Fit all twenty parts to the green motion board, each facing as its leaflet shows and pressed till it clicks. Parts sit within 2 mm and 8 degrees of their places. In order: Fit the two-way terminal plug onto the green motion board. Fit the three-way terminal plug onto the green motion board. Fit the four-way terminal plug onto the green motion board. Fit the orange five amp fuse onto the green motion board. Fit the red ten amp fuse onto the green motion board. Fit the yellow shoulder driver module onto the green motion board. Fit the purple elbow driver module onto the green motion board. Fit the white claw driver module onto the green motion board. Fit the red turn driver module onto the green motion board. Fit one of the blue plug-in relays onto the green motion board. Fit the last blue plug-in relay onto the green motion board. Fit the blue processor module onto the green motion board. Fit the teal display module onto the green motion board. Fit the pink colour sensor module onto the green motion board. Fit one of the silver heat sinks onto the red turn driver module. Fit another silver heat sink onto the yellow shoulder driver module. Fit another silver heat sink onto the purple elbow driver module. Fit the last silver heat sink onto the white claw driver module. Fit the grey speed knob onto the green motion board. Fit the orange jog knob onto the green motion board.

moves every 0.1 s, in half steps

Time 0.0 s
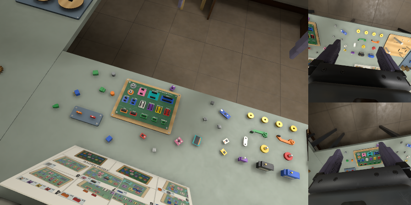C564 R517604394500600500596500471094e523490454 L616597334500600500596500471094e681570389

hold
B501499500
B505495500
B510489500
B514483500
B519478500
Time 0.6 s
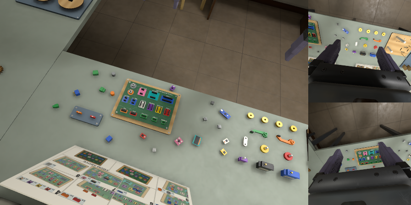C564 R512604392500600500596500471094e517490452 L611597331500600500596500471094e676570386

B523473500
B528469500
B531465500
B534461500
B537457500
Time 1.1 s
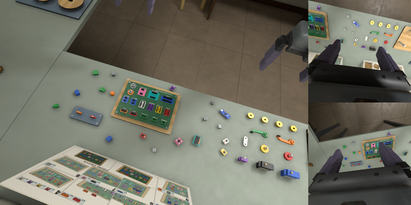C564 R490604382500600500596500471094e496490442 L589597321500600500596500471094e654570376

B540454500
B542452500
B544450501
B545449501
B546447500
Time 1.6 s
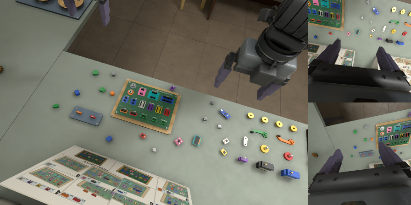C564 R457604367500600500596500472094e463490427 L556597306500600500596500471094e621570361

B546447500
B546447500
B546448500
B545450500
B543452500
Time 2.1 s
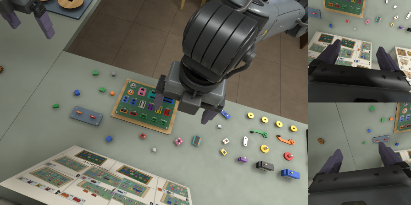C564 R422604350500600500596500472094e427490411 L520597290500600500596500471094e586570345

B540454500
B537457500
B534460500
B531464500
B528469500
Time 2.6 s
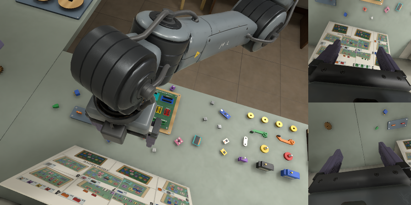C564 R393604338500600500596500472094e399490398 L492597277500600500596500471094e558570332

B524474500
B519478500
B515483500
B510488500
B506493500
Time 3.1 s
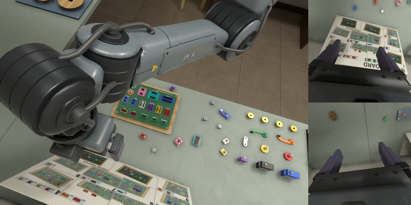C564 R380604331500600500596500472094e386490392 L478597271500600500596500471094e544570326

hold
hold
hold
hold
hold
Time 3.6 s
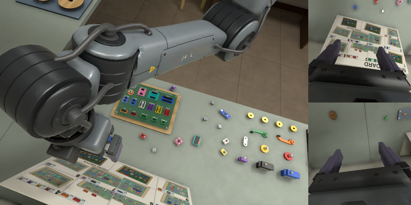C564 R379604331500600500596500472094e385490391 L478597271500600500596500471094e544570326

R486524500488492511500
R468548503475484523500
R461562511460484534500
R459562512450486543500
R477544516456498541500
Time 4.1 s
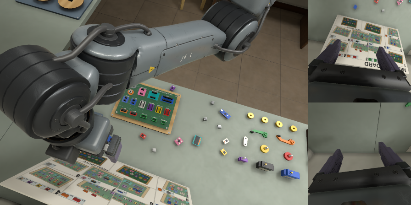C564 R371616332478593472597517480094e383504411 L478597271500600500596500471094e543570326

R495524521467510533500e535628638
R500514520472516530500e546608609
R496510525475518530500e548582588
R509510530481524526500e537560552
R526514536490532517500e530554528
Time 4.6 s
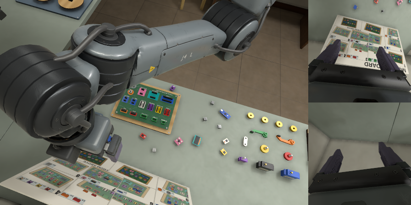C564 R371621339448574457584536460094e393530438 L478597271500600500596500471094e544570326

R532516534493536515500e527560513
R543520533497538510500e524564495
R572532525507542495500e532588480
R597540505514542482500e551610471
R600536482516530474500e584628479
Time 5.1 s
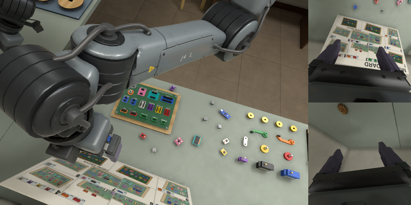C564 R388628346436575482563538433094e403553436 L478597271500600500596500471094e543570326

R589528470515518470500e611630487
R581528469513512466500e628622480
R576526468509508461500e639608467
R573526468509504457500e640590452
R573530472507500455500e643572442
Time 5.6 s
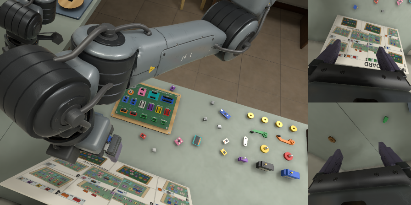C564 R410636338465594498567524430094e439584428 L478597271500600500596500471094e543570326

R575536481506496454500
R570538492504494458500
R560536499500494466500
R538524502499496478500
R517510503501498492500
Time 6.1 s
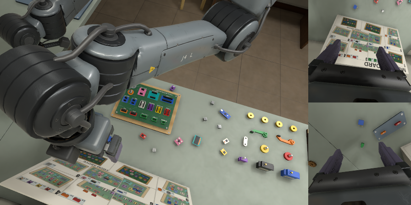C564 R428645335500600500575500433094e470592415 L478597271500600500596500471094e544570326

hold
hold
R500500500498498501460
R499504498498486504460
R496508498499470508460
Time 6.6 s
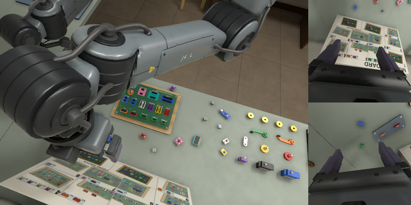C564 R428645335499600500578501437094e470592415 L478597271500600500596500471094e544570326

R494514495499450516500
R493518493498434521460
R491520491500424524460
R493520490504420527467
R493520490507420527500
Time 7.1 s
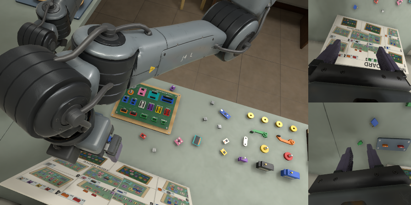C564 R426650333480598494598520496031e456590424 L478597271500600500596500471094e544570326

R493522490511422529500
R493522490514422530500
R492520489519422530500
R495522489522424531500
R492522489523426533500
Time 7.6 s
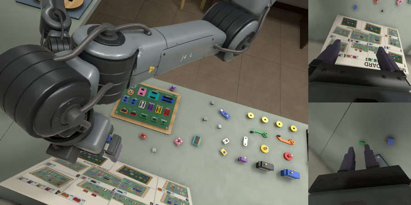C564 R424656330459590486564539566027e421578420 L478597271500600500596500471094e544570326

R491522491529430533500
R493522493532434534500
R495522493534436534500
R494522495536438536500
R494520495534444534500
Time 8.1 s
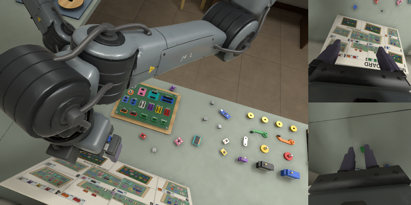C564 R421662328441578479497523597027e406567395 L478597271500600500596500471094e544570326

R495516493531454530500
R498512497525468521500
R499508498518478514500
R500506500510488507500
hold
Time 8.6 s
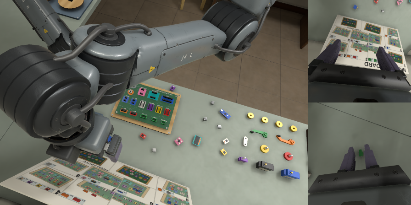C564 R420665327433570476466500594027e407565384 L478597271500600500596500471094e544570326

hold
hold
hold
R500512500499498498500
R499524498
R499526498
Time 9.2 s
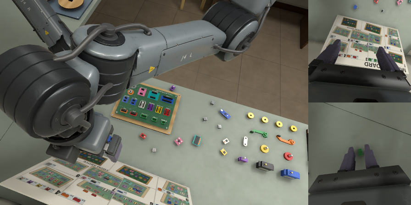C564 R420668326434571476466500594027e408566383 L478597271500600500596500471094e543570326

R500524500
R501518502
R501510502500498500473
R500504500
hold
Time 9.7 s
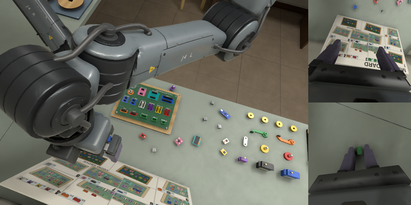C564 R420672327434571475465500594027e410567381 L478597271500600500596500471094e544570326

hold
hold
hold
hold
hold
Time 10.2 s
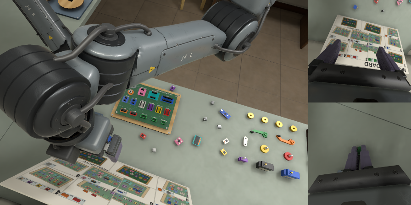C564 R420672326434571475465500594011e410567381 L478597271500600500596500471094e544570326

R500498500
R507480500499502496500
R520462498497502490500
R550456494494502477500
R581460489489506464500
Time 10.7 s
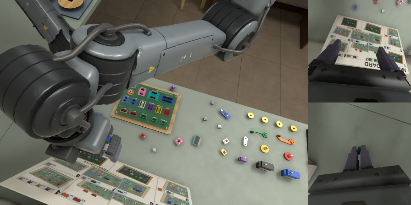C564 R429664325443578473467508594011e406565386 L478597271500600500596500471094e543570326

R603468486489508454500
R612476484490510448500
R614484485489510447500
R615488482490512445500
R615492482495512445500e569552549
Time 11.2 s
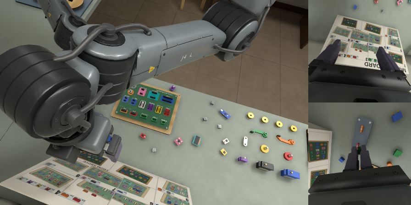C564 R460659321485594469487529595011e414575402 L478597271500600500596500471094e543570326

R616498483499512444500
R614502485502514444500
R613502483503514446500
R616504483506512447500
R617506485510512446500
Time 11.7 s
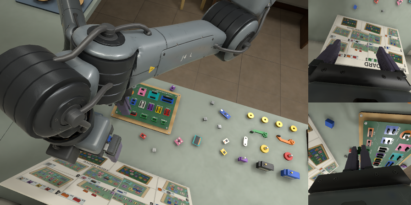C564 R492659317531591472514524596011e435587407 L478597271500600500596500471094e543570326

R614508485513510446500
R609510484513510449500
R596512486512508455500
R581514489510504463500
R555516490509504474500
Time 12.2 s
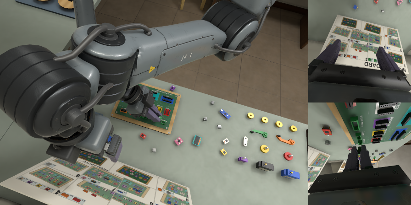C564 R519663313564573479528504596011e451592398 L478597271500600500596500471094e544570326

R533516494507502485500
R514510500503500493500
hold
hold
hold
R499506498501500502500
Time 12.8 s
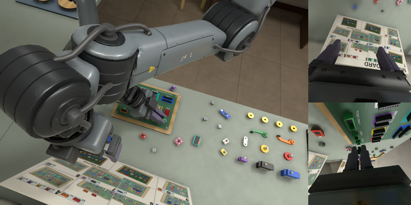C564 R522665313568571480528500596011e454592395 L478597271500600500596500471094e544570326

R497512500
R498512501
R498510501
R498508501
R497510502
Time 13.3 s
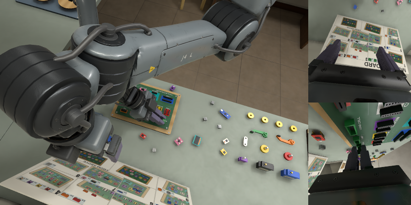C564 R522667313568571480528500596011e454592394 L478597271500600500596500471094e544570326

R497512502
R497512502
R497512502
hold
hold
R497514502
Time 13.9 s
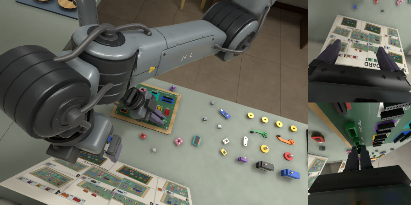C564 R522668313569570480528500596011e454592394 L478597271500600500596500471094e544570326

R497518502
R497522502
R497518502
hold
hold
R498510501
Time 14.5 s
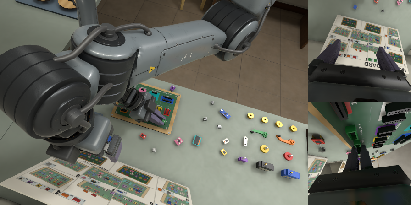C564 R522669313569569480528500596011e454592393 L478597271500600500596500471094e544570326

R500502500
R500500500
hold
hold
hold
R500500500500500500510
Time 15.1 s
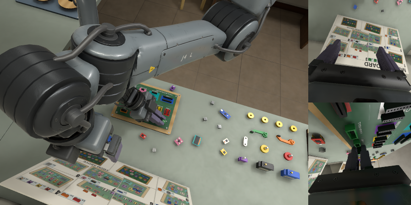C564 R522669313567571480528500596011e454592393 L478597271500600500596500471094e544570326

hold
hold
hold
R497492502
R487476507500502500500
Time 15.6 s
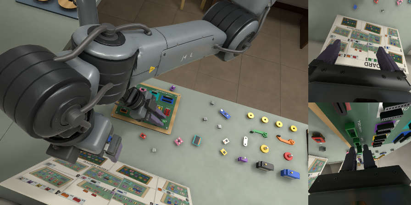C564 R521667313567571480528500596021e454592394 L478597271500600500596500471094e544570326

R464470521500502500510
R430476540500504500500
R406484555500504500500e450488568
R395490560500504500500
R394494561502504499500
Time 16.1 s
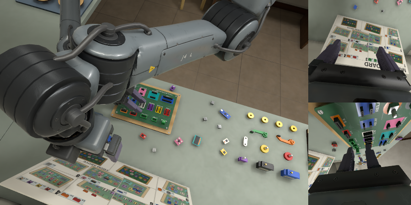C564 R499662326566571477532500595031e442589409 L478597271500600500596500471094e543569326

R392498562502506499500
R392502562499506498500
R394506561499504498500
R402506555500504500500e460470544
R416508548500504500500
